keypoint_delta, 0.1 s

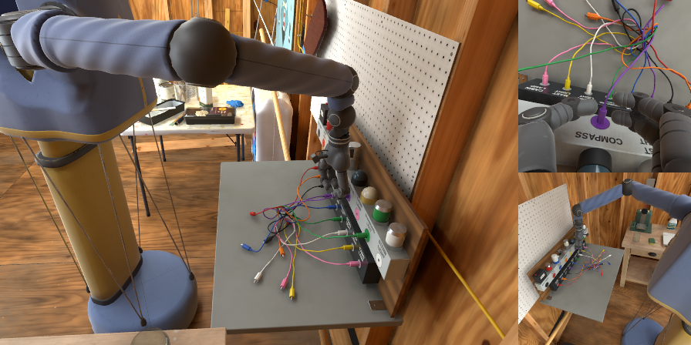R 248 639 877, 5 100 2, -23 -1 97, 20, tips 0 -22 159, 15 21 160, -15 21 160. Base. Camera 837, 1 54 84, 100 -1 0

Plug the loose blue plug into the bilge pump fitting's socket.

R454496486508501513489501495t500500500i500501500m500499500 B500500500
